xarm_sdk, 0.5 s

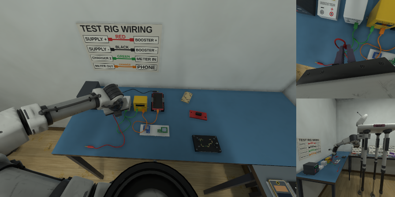R 632 186 121, 30 15 -94, 41 -91 -1, 11. Base. Camera 249 4 664, 67 3 -74, 5 -100 0
arm.set_servo_cartesian([632.3, 186.2, 121.4, -179.2, -19.4, 24.1])
arm.set_gripper_position(82)
base.move(0.0, 0.0, 0.0)

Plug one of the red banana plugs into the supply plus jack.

arm.set_servo_cartesian([690.8, 239.1, 115.5, -179.2, -35.1, 8.5])
arm.set_gripper_position(0)
base.move(0.1, 0.0, 0.0)
